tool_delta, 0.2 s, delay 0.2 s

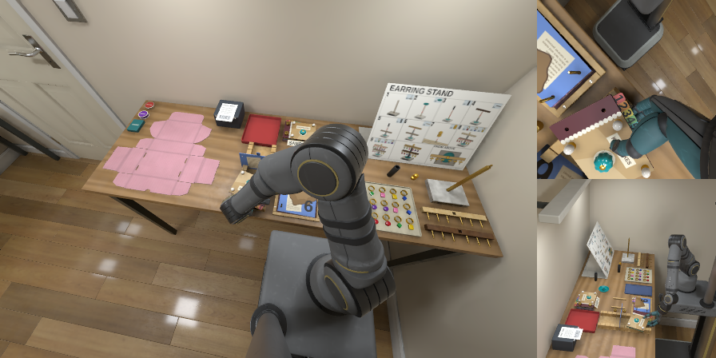R -63 666 308, 13 45 88, -11 89 -44, 30, tips 12 18 104, 18 61 105, 3 61 105. Base. Head 9 60. Camera 708, 0 86 50, 100 0 0

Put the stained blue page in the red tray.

R501499456485504502504t500498500i500502500m500502500 B500500500
